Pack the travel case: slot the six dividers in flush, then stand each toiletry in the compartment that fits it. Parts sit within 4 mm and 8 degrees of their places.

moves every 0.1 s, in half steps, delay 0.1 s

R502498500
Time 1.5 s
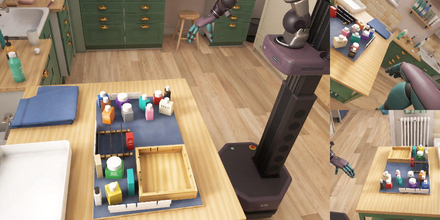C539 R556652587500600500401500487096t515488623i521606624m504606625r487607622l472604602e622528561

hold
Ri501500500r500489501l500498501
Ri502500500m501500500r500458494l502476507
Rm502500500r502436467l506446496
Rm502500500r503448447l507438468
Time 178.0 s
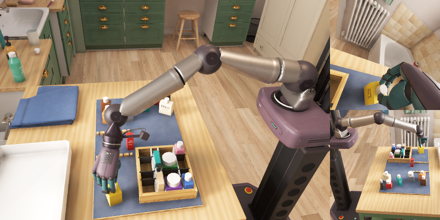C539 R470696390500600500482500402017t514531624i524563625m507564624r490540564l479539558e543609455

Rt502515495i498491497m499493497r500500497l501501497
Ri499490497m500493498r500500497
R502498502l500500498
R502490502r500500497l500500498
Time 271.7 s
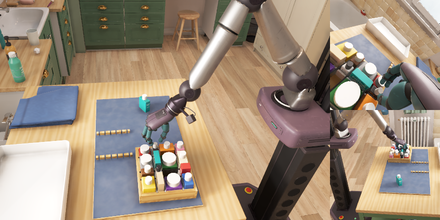C539 R503685438497600502404498471022t515528624i524565625m507565625r490540566l478539560e572558467

R486470581498518500500
R481484606498526498500
R477492628498530498500
R477496638498532500500
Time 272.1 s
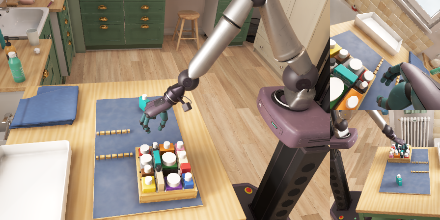C539 R501682452498600502401499483030t515525624i524570625m507570625r490540566l478539560e575556471

R476498642500534500500
R475500644500534500500
R475498644500536500500
R475500644498536500500
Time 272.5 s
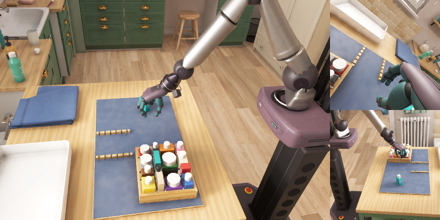C539 R497682472499600501400499499030t515524624i524570625m507570625r490540566l478539560e575557477

R475498644498534500500
R475498644498534500500
R475500644500534500500
R477506638500534500500
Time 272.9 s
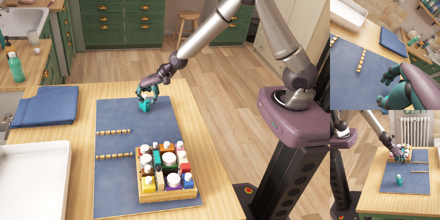C539 R492682497500600500402500520030t515524624i524570625m507570625r490540566l478539560e573561484

R480520622500530500500
R484532601500524500500
R490536571500518500500
R493530544
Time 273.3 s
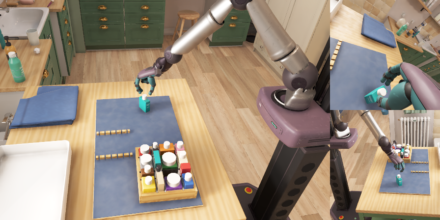C539 R489685513500600500406500533030t515524624i524570625m507570625r490540566l478539560e570565487

R498520522
hold
hold
hold
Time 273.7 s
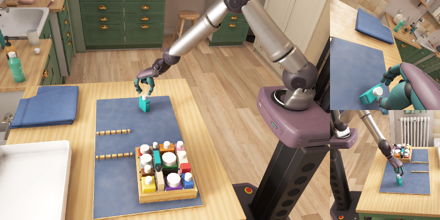C539 R488689517500600500407500536030t515524624i524570625m507570625r490540566l478539560e567569489

hold
hold
hold
R502498498
R503498496
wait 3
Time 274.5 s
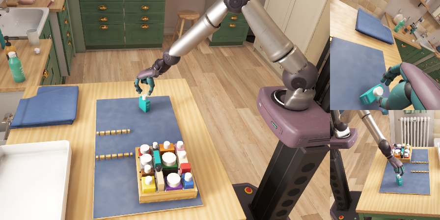C539 R488689517500600500407500536030t515524624i524570625m507570625r490540566l478539560e567569489

hold
R502504500
R502512498
R504522499
R504530499
R504526501
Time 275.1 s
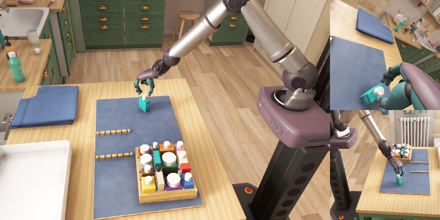C539 R488691517500600500407500536030t515524624i524570625m507570625r490540566l478539560e566570490

R502518500t500505500i500495500m500494500
R502510500t500511500i500488500m500488500
R502506498m500488500
Rt500501500i500499500m499499500
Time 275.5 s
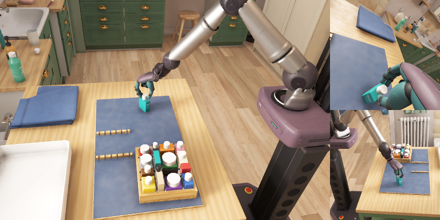C539 R488694517500600500407500536021t515529624i524565625m507565626r490540566l478539560e566572491

R502502498t501506498i499501499m499498498r500501498l500500498
Rt502513495i499498498m499495496r500500497
Rt502516494i499494497m500493496l501500497
Rt501514495r500500497
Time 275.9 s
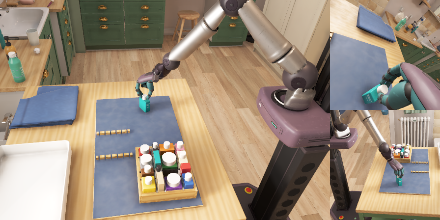C539 R488694517500600500407500536016t515532623i523563625m506563625r490540564l478539558e565572492

Rt501515496i499492498m500491497r500500497l501501498
Rr500500497l501501498
R502490500r500500497l500500498
R502482498l500500498
